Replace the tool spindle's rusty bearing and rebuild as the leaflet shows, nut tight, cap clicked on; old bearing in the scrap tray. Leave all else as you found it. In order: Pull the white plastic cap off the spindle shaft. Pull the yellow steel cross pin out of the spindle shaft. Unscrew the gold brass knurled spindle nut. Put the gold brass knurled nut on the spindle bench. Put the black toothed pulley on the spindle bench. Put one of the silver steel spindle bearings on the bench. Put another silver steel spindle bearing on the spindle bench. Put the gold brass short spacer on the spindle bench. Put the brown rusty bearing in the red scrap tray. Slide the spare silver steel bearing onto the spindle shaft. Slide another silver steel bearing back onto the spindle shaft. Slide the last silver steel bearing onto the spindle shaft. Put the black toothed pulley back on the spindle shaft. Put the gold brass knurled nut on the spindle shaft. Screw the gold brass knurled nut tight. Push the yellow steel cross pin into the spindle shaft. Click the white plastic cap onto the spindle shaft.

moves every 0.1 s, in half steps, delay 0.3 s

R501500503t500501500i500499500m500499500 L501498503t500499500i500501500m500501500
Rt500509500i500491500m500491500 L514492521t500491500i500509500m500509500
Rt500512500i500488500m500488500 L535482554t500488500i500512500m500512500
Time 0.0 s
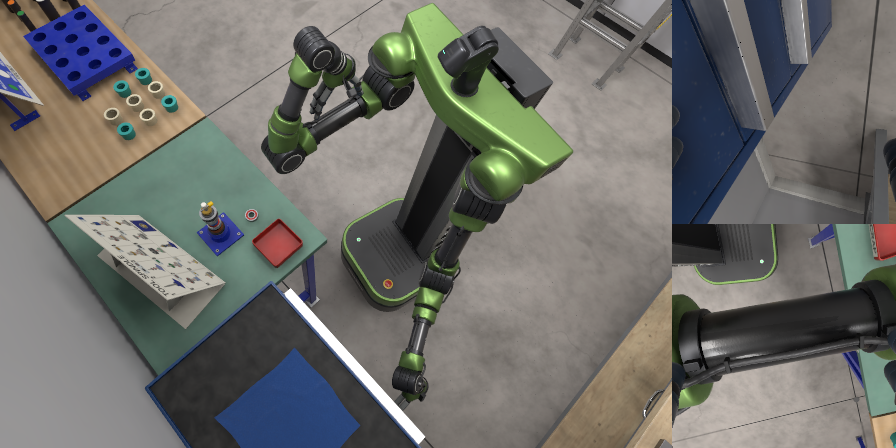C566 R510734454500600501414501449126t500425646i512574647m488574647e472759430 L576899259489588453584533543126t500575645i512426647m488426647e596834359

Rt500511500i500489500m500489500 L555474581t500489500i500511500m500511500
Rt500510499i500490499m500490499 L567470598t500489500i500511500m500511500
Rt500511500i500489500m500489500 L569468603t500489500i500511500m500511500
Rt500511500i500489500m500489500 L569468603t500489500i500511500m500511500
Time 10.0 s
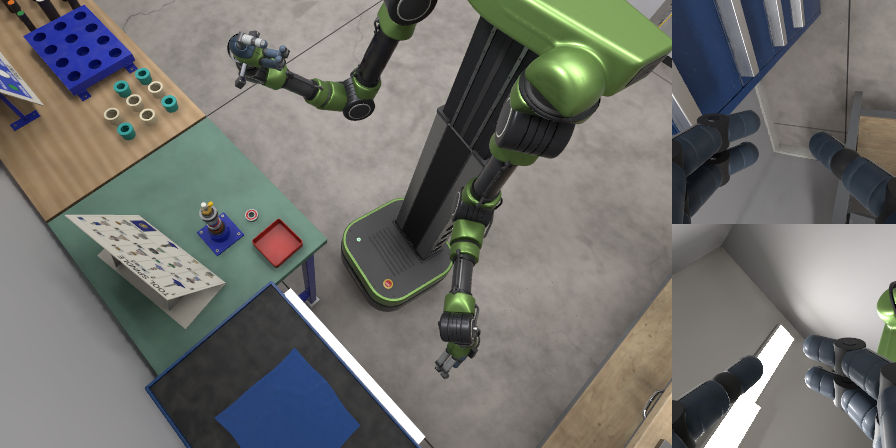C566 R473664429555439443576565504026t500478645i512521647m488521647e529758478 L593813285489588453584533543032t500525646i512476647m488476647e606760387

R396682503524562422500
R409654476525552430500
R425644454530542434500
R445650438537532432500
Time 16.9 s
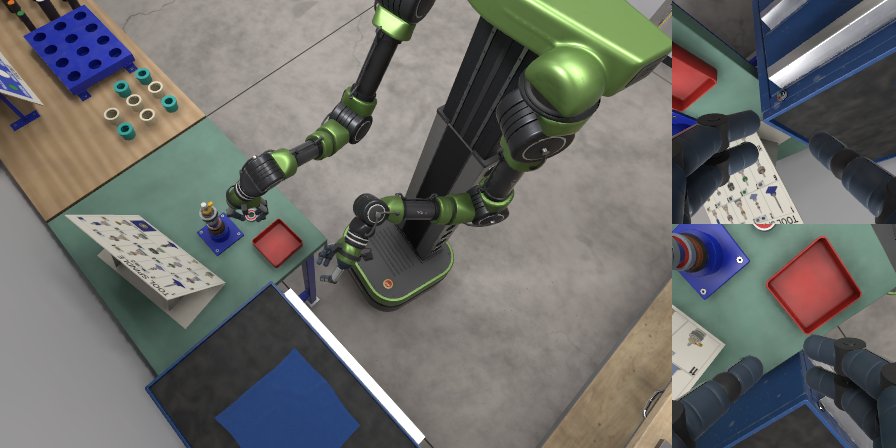C566 R448778386500600500598500519026t500478645i512521647m488521647e521750450 L500785350446583483500480402032t500525646i512476647m488476647e614760388

hold
hold
hold
hold
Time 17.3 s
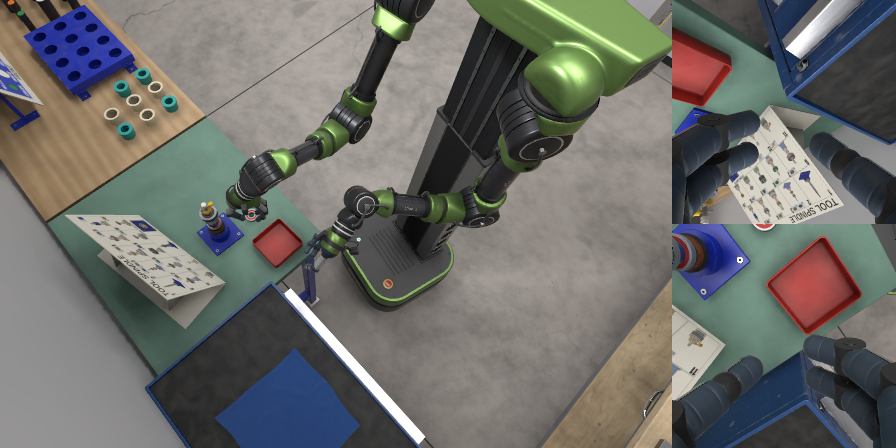C566 R448778387500600500598500519026t500478645i512521647m488521647e521750450 L492783355445582485486474405032t500525646i512476647m488476647e610760387

hold
R500498500
R500498500
hold
hold
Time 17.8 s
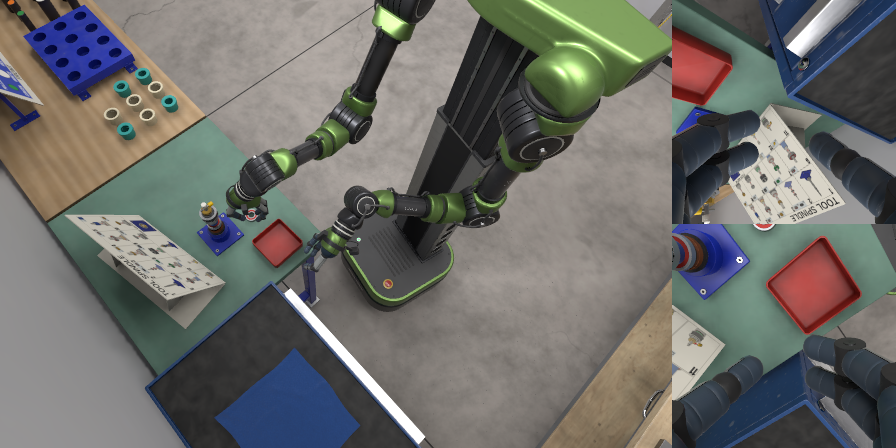C566 R448778386500600500598500519026t500478645i512521647m488521647e521750450 L492783356444582486486474405032t500525646i512476647m488476647e610760387

B501499500
B505494500
B513483500
B522471500
B530462500
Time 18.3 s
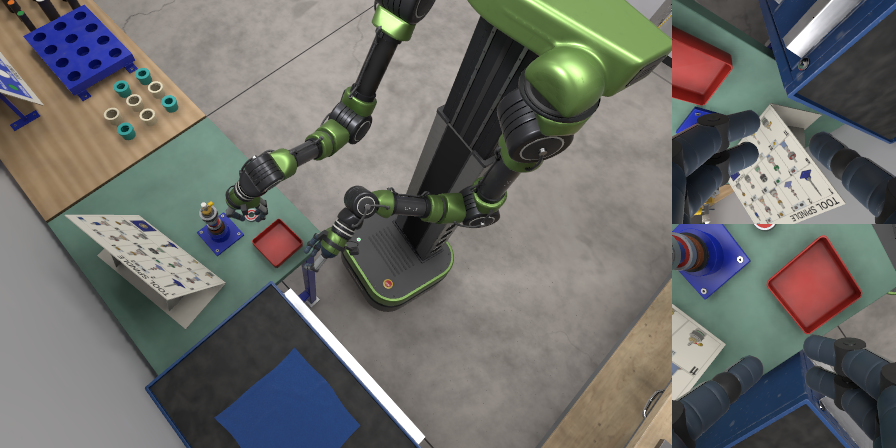C566 R448778386500600500598500519026t500478645i512521647m488521647e520750450 L492783356444582486486474405032t500525646i512476647m488476647e610760387

B535457499
B536454499
B534456500
B530462500
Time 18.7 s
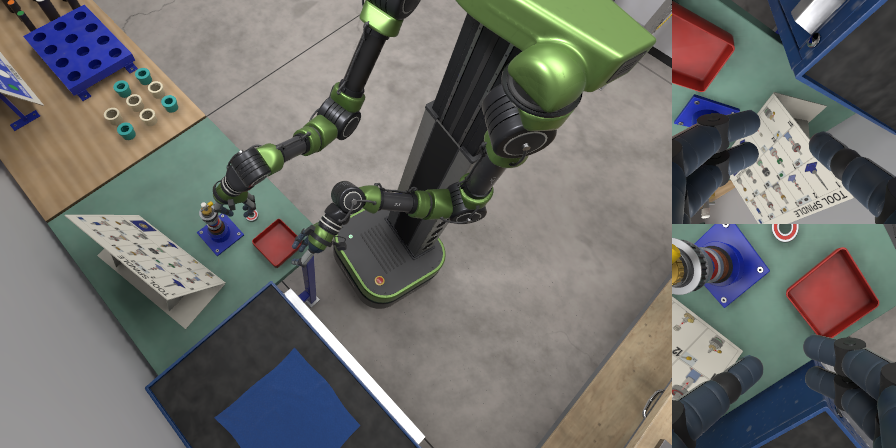C566 R436778391500600500598500519026t500478645i512521647m488521647e507750455 L480782360444581486486474404032t500525646i512476647m488476647e596760392

B523471500
B514482500
B506493500
hold
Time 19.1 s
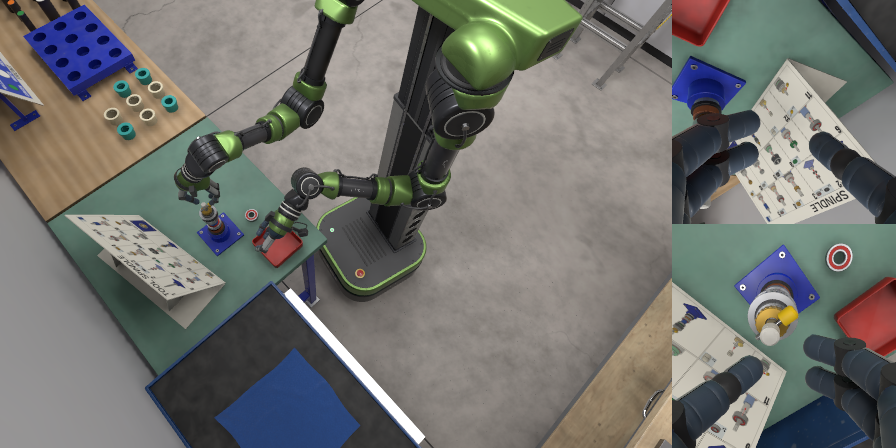C566 R413779400501600500598499519026t500478645i512521647m488521647e485750464 L457783369445582486486474405032t500525646i512476647m488476647e574760401

hold
hold
hold
hold
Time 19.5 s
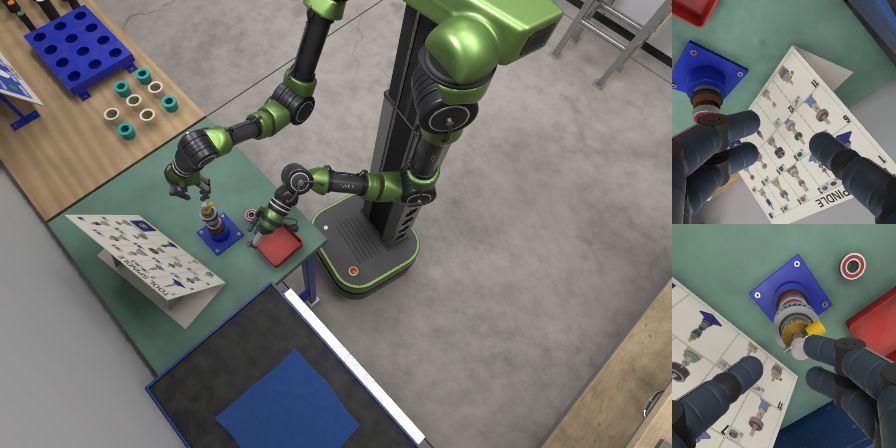C566 R406778403500600500598500519026t500478645i512521647m488521647e479750466 L450783372444582486486474405032t500525646i512476647m488476647e569760403

hold
hold
hold
hold
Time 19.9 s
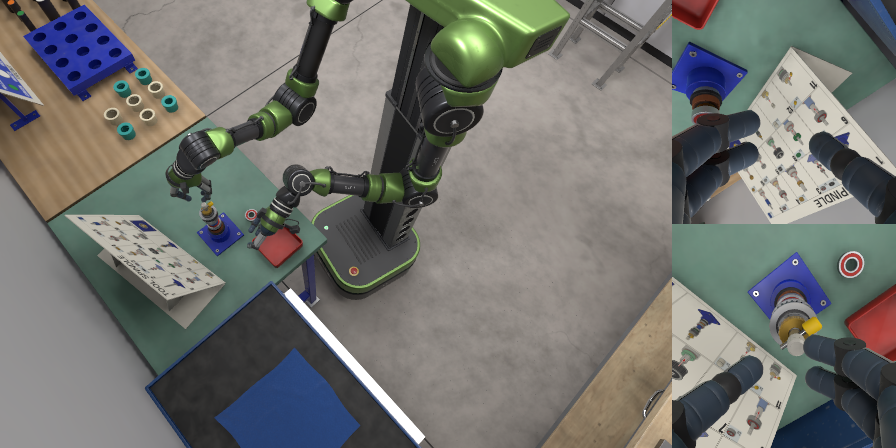C566 R407778402500600500598500519026t500478645i512521647m488521647e479750466 L450783371444582486486474405032t500525646i512476647m488476647e568760403

hold
hold
hold
R507516498
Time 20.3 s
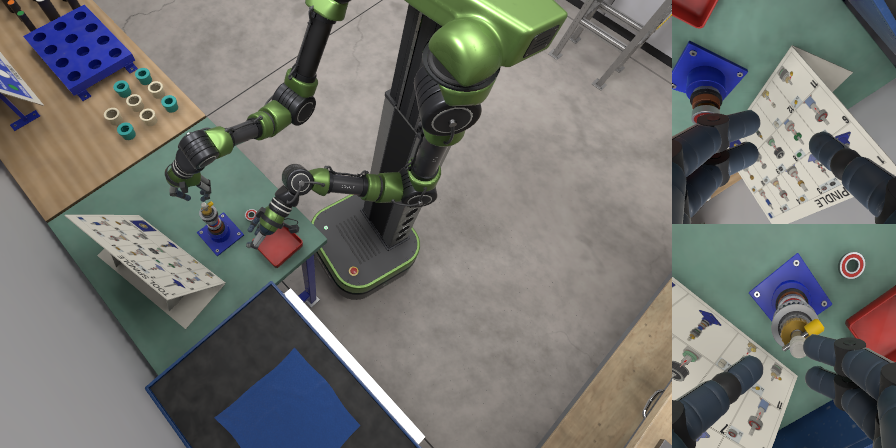C566 R406778402500600500598500519026t500478645i512521647m488521647e479750466 L450783371444582486486474405032t500525646i512476647m488476647e568760403

R515534494
R518544491
R516544490
R512540496
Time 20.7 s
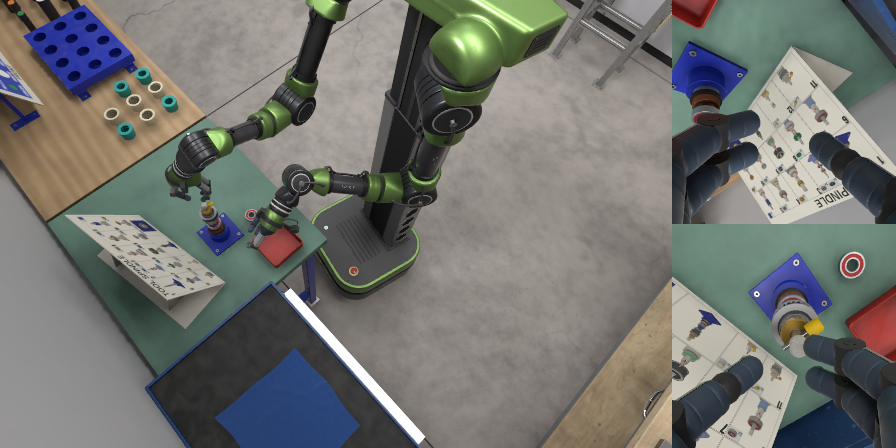C566 R406779402500600500598500519026t500478645i512521647m488521647e479750466 L450783371444582486486474405032t500525646i512476647m488476647e568760403

R507536498
R504526501
hold
hold
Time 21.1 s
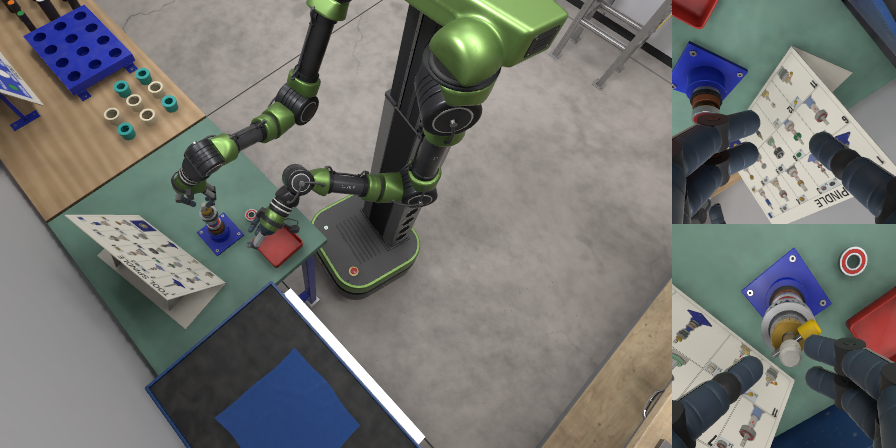C566 R409786401500600500598500519026t500478645i512521647m488521647e481751467 L450783371444582486486474405032t500525646i512476647m488476647e568760403

hold
hold
Rt500504500i500496500m500496500
Ri500495500m500495500
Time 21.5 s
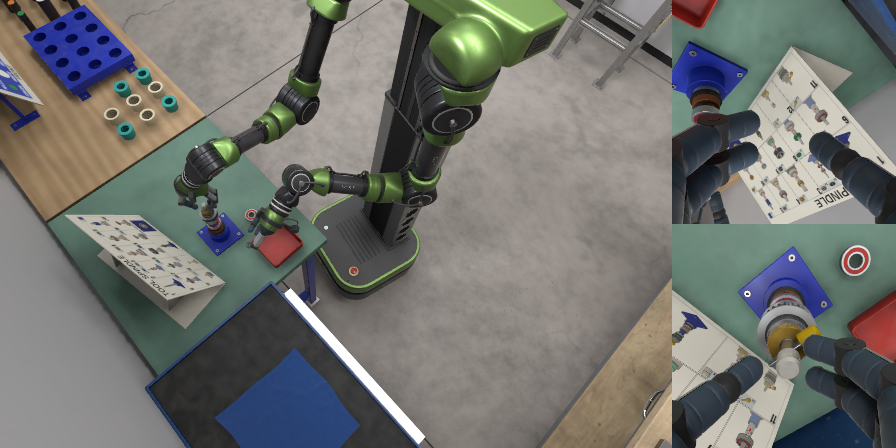C566 R409789401500600500598500519026t500478645i512521647m488521647e482751467 L450783371444582486486474405032t500525646i512476647m488476647e568760403

Rt500504500i500495500m500495500
Rt500504500i500495500m500495500
Rt500504500i500495500m500495500
Rt500504500i500495500m500495500
Rt500504500i500495500m500495500
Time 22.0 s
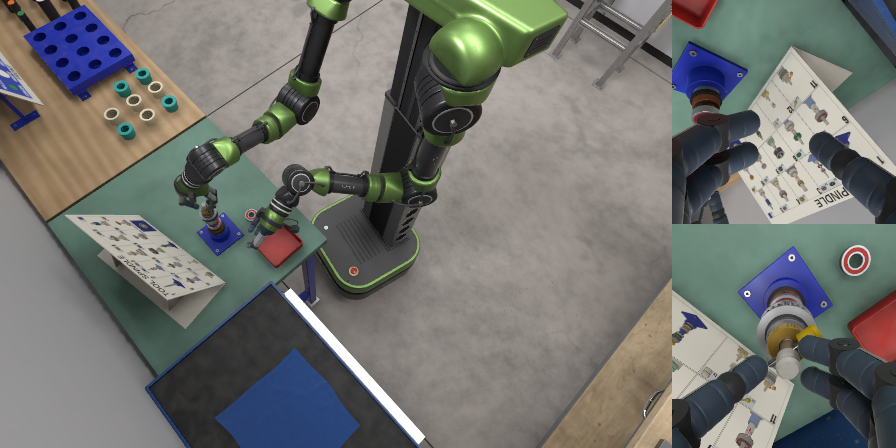C566 R409789401500600500598500519019t500481645i512517647m488517647e482751467 L450783371444582486486474405032t500525646i512476647m488476647e568760403

Rt500504500i500499500m500495500
Rt500504501m500494500
Rt500501500i500498499m500498499
Rt500507497i500491497m500494497
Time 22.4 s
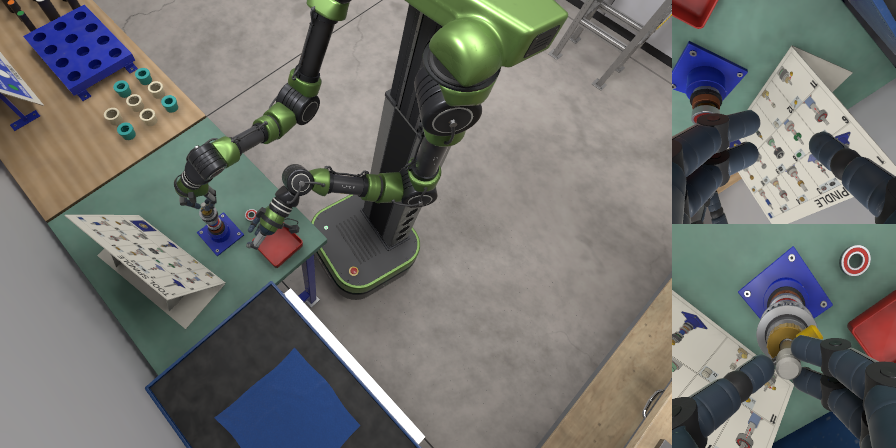C566 R409789401500600500598500519010t500486645i512513647m488512647e482751467 L450783371444582486486474405032t500525646i512476647m488476647e568760403

Rt500513493i500486495m500489495
Rm500489495
Rt500513494i500487495m500489495
hold
R501492503t500513494i500487495
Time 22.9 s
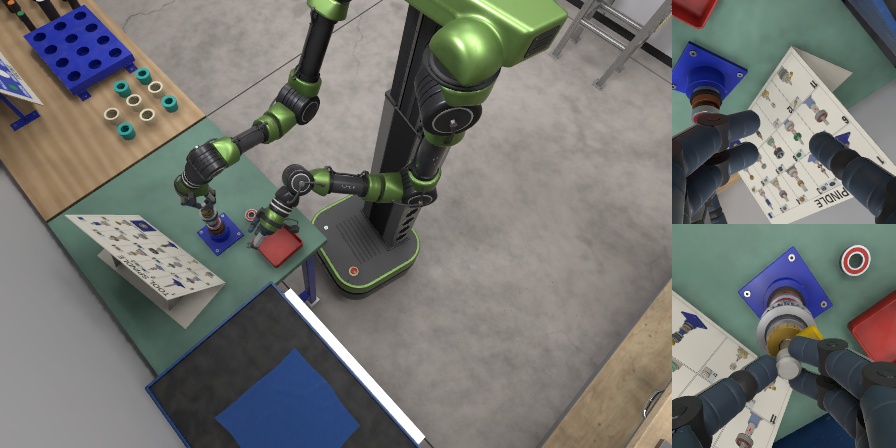C566 R409790401500600500598500519004t500489645i512511647m488509646e482751467 L450783371444582486486474405032t500525646i512476647m488476647e568760403

R501488503m500490496
R501484503t500514494i500486494
R502482501t500516492i500484493m500488495
Rt500516492m500487495
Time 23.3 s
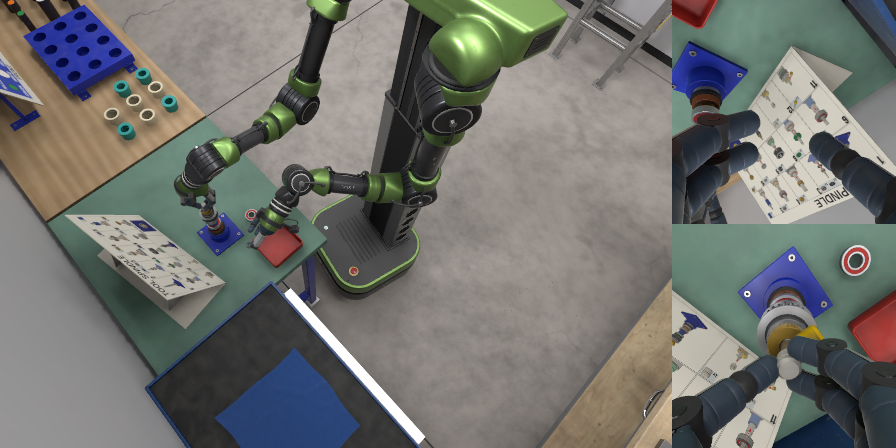C566 R409790401500600500598500519003t500489645i512511647m488508646e482751467 L450783371444582486486474405032t500525646i512476647m488476647e568760403

Ri500483492m500487494
Rt500516492
Ri500482492
R501498503
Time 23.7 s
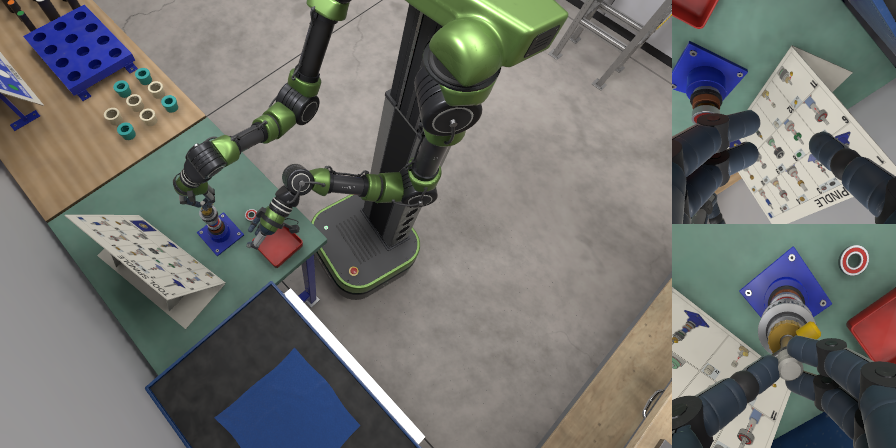C566 R409787400500600500598500519002t500490644i512511647m488508646e482751467 L450783371444582486486474405032t500525646i512476647m488476647e568760403

hold
R503492503t500514494i500486494m500490496
R501484503t500512495i500487495m500492497
R501474511t500510496i500488495m500493497
R500468525t500509496i500489495
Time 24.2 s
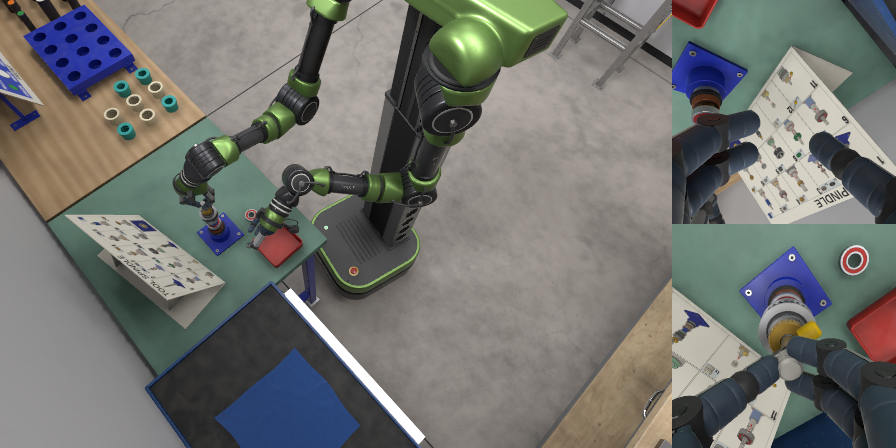C566 R409787400500600500598500519002t500490644i512510647m488507646e481751467 L450783371444582486486474405032t500525646i512476647m488476647e568760403

R498480552500502500500m500494497
R495506580t500508497i500490496
R494536603500504500500
R493562611500506500500m500495498
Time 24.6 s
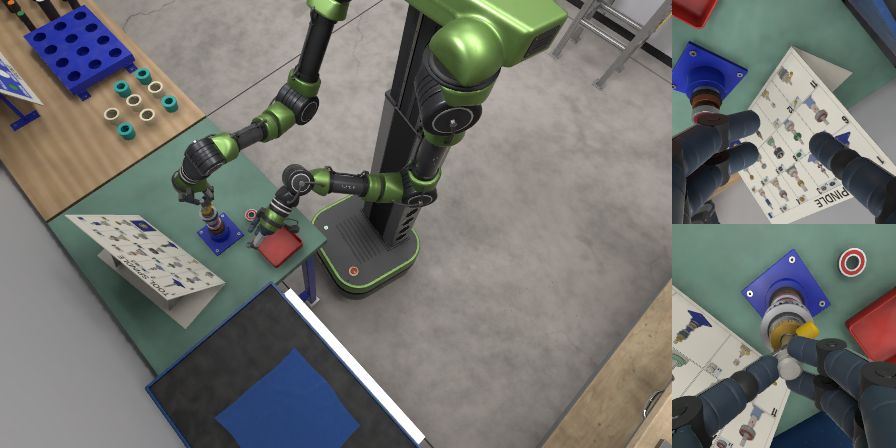C566 R409784402500600500598500519003t500489644i512511647m488508646e481751467 L450783371444582486486474405032t500525646i512476647m488476647e568760403

R493576611500508500500 L487500519500494500500
R492584609502508501500t500508497 L464500547500484500500
R492588607502508501500 L438502572500474500500
R493590605502508501500 L425502589500468500500
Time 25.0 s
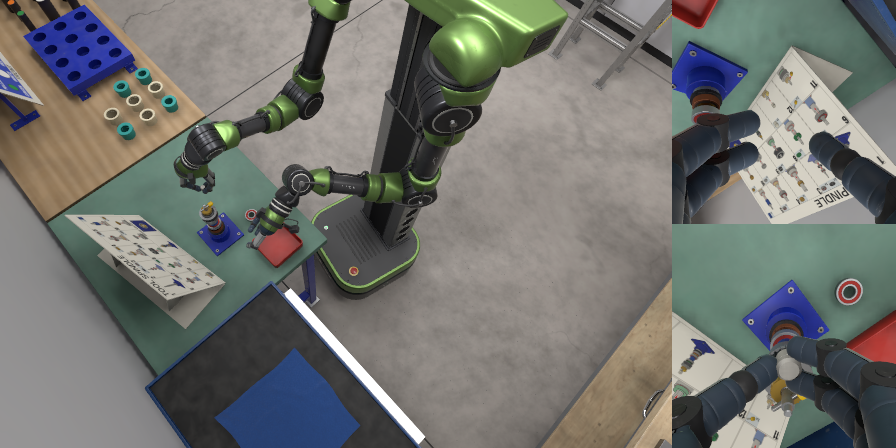C566 R408788416500600500599500517003t500489645i512510647m488508646e485755476 L450783371444582486486474405032t500525646i512476647m488476647e568760403

R493592605500508500500 L418504595500464500500
R493592603500508500500 L418502597500462500500
R495592604500508500500 L421504594500462500500
R496592602499508502500 L426504589500462500500
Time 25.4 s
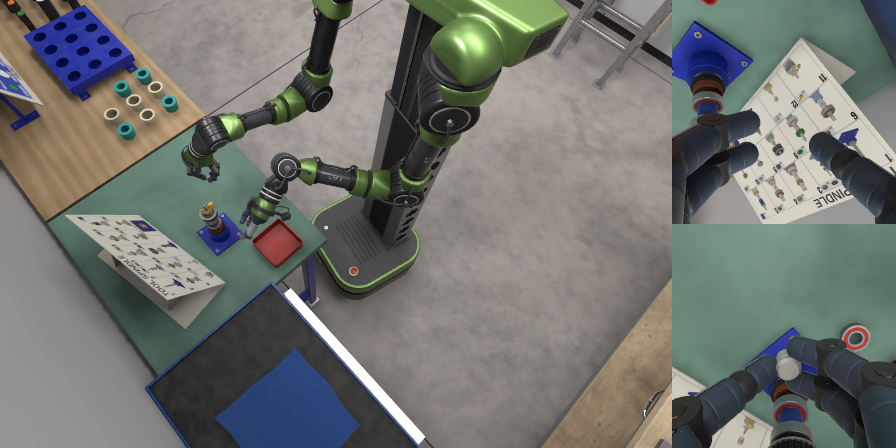C566 R407800431500600500599500513003t500489645i512510647m488508646e492758486 L444783379446582481495474404032t500525646i512476647m488476647e557760403

R496592602499508502500 L430512586500464500500
R494592601501508503500 L430524586500468500500
R494592601m500496498 L441526571501476498500
R494592601502506501500 L464516545
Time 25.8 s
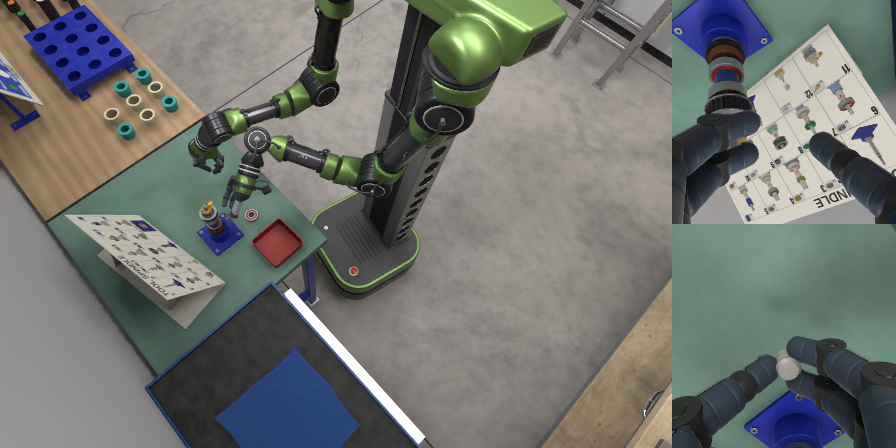C566 R405817450501600500600499508003t500489645i512510647m488508646e498760492 L429785395452582468518474405032t500525646i512476647m488476647e536756410

R496586589500506500500
R498576569499506502500 L499500504502498501500
R501562542
R503548522501502503500
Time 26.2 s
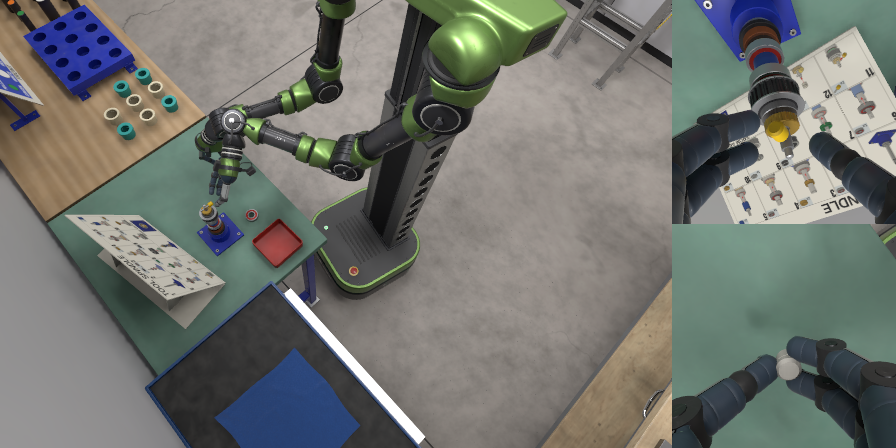C566 R404833467501600500600499504004t500489645i512510647m488508646e501760495 L419788407457582461532473409032t500525646i512476647m488476647e519747418

R501532509
hold
hold
hold
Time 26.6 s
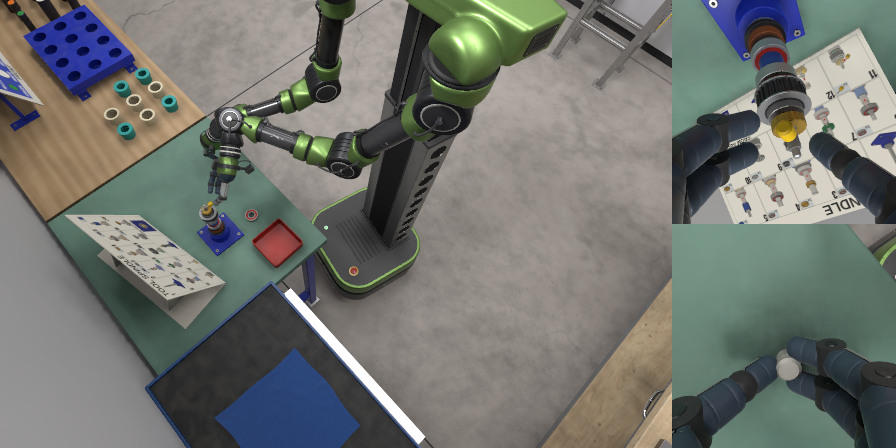C566 R403844476500600500600500502004t500489645i512510647m488508646e500760496 L418789408458582461533474409032t500525646i512476647m488476647e518747418

hold
hold
hold
L503500499
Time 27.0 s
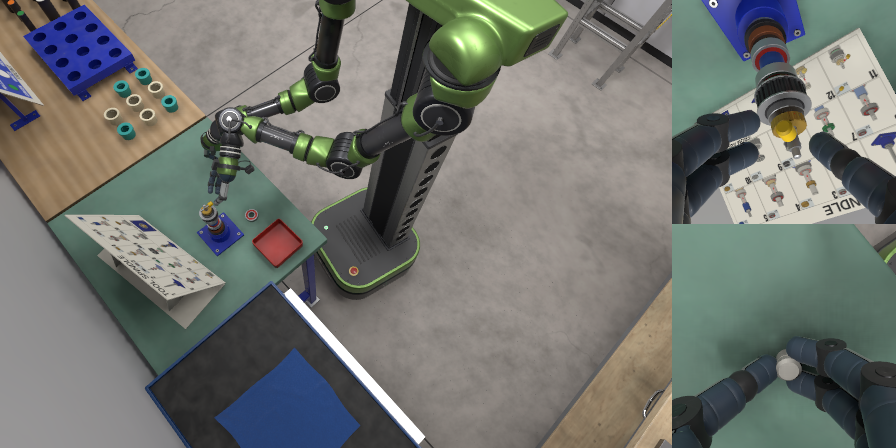C566 R403846476500600500600500502004t500489645i512510646m488508646e499760495 L418789408458582461533474409032t500525646i512476647m488476647e518747418

hold
L503500499
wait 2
Rt500497499i500503500m500499500
Rm500499500
Rt500497499m500499500
Rt500497499i500503500m500499500
Rt500496499i500503499m500501500
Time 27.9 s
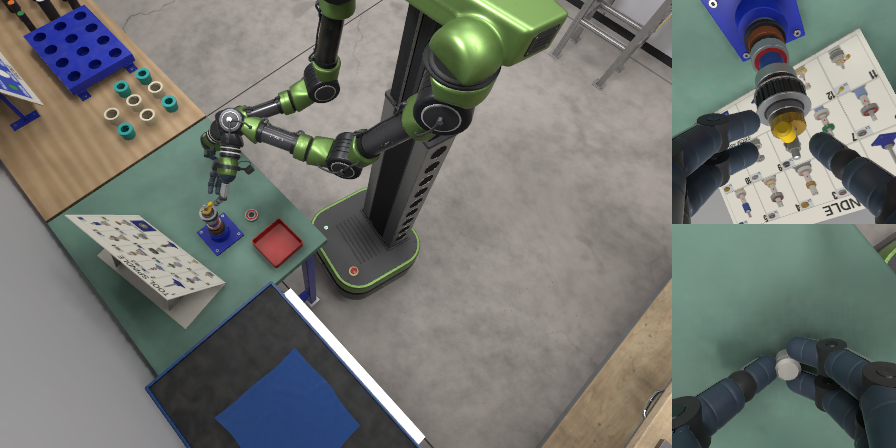C566 R403846476500600500600500502005t500487645i512511646m488508646e499760495 L418789408458582461532474409032t500525646i512476647m488476647e518747418

Rt500494500m500501500
Rt500495501i500503499m500501500
Ri500505501
Ri500506502
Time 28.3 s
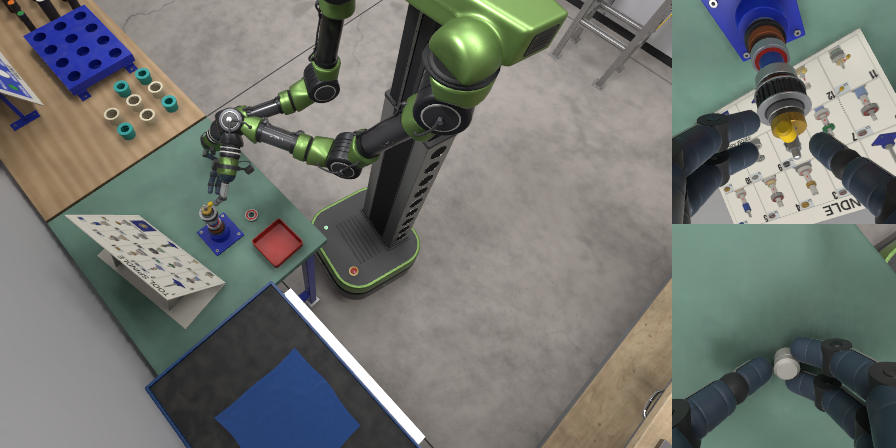C566 R403846476500600500600500502009t500484643i512513645m488508646e499760495 L418789408458582461532474409032t500525646i512476647m488476647e518747418

Rt500497502i500507502
Ri500507502
Ri500507502
Rt500497502i500507502
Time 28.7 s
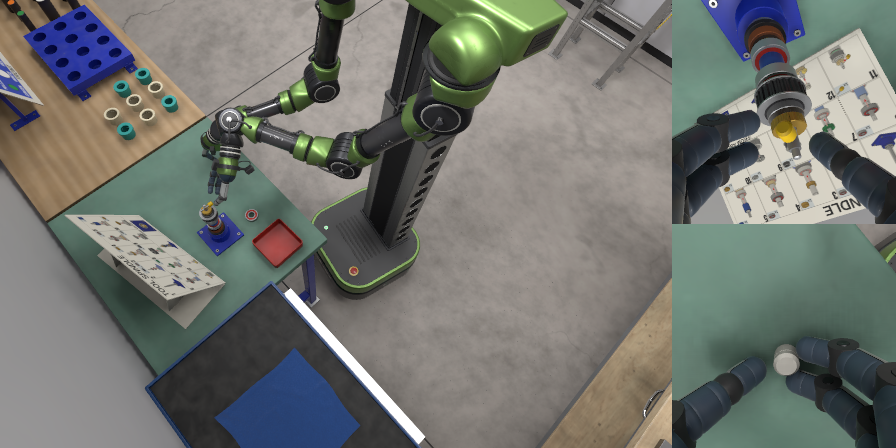C566 R403846476500600500600500502015t500480644i512516645m488508645e499760495 L418789408458582461532474409032t500525646i512476647m488476647e518747418

Rt500496502i500507502
R506496500t500498501i500503501 L499506496
R506488500t500500499i500498499 L494516487
R504478499t500499499i500499499m500502500 L489526482
R503468499t500495499i500504499m500511500 L487530481
R503460499t500491500i500508500m500519501 L490524486
R504452499t500494501i500507501 L496514492
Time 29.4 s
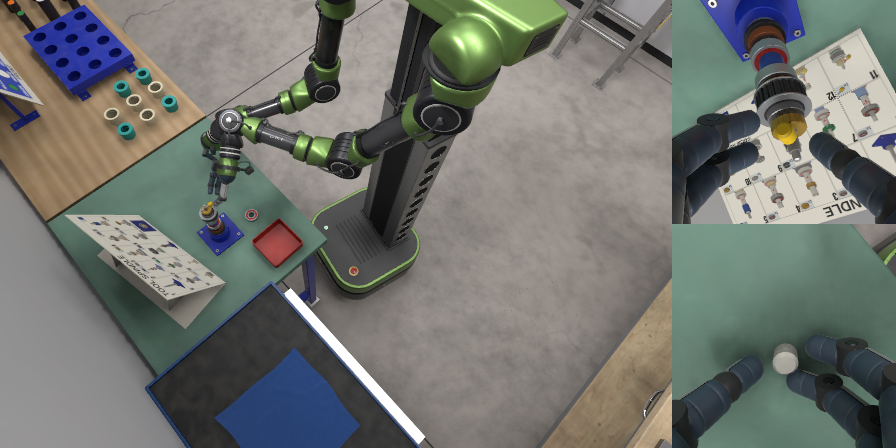C566 R403846476500600500600500502020t500478646i512522647m488508645e500760496 L418790407458582461532474409032t500525646i512476647m488476647e518747418

R503456499
R503470499t500499500m500505500
hold
R502494501
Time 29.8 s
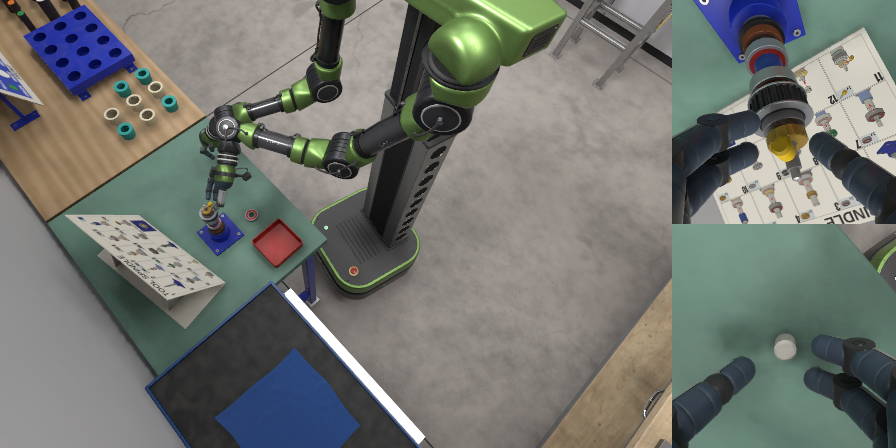C566 R403840476500600500600500502036t500472645i512527646m488523646e502760496 L416794405458582461533474409032t500525646i512476647m488476647e516746418

Rm500501500
hold
hold
hold
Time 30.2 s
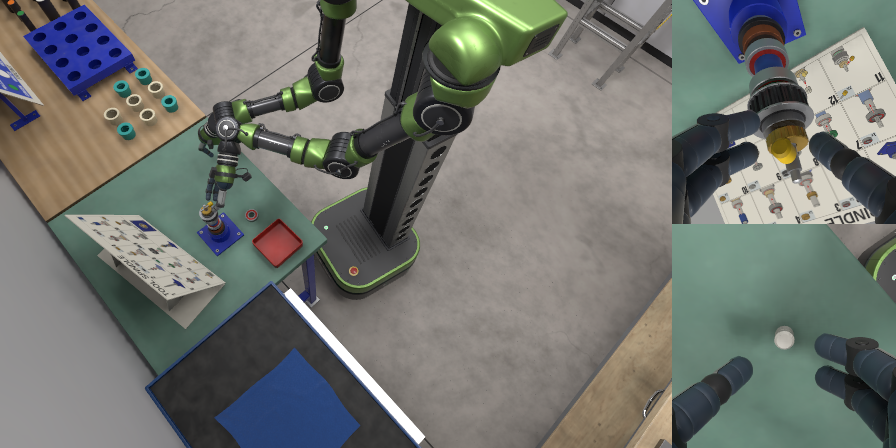C566 R403837476500600500600500502040t500471645i512528647m488527646e502760496 L416794405458582461533474409032t500525646i512476647m488476647e516746418

R504498499 L504498499
R505498497
L504498499
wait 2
Lt500490500m500509500
Lt500486500m500514500
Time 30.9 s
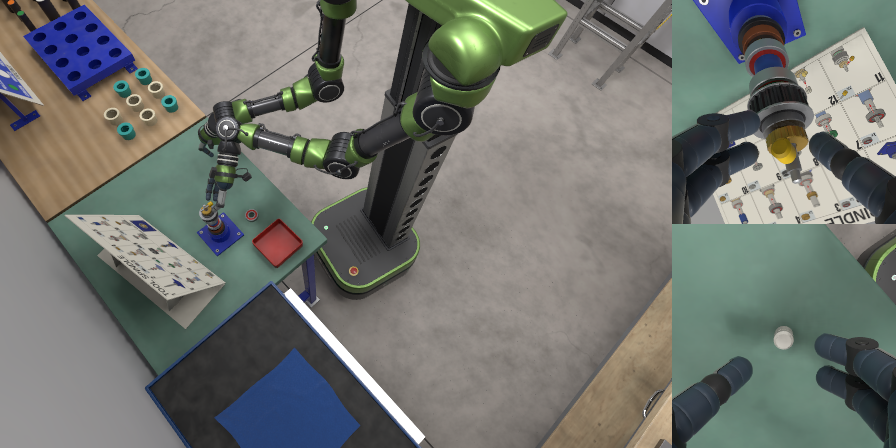C566 R403836476500600500600500502040t500471645i512528647m488528646e503760496 L416794405458582461532474409032t500525646i512476647m488476647e516746418

Lt500487500
hold
hold
Lt500495499m500506499
Lt500493498m500509498
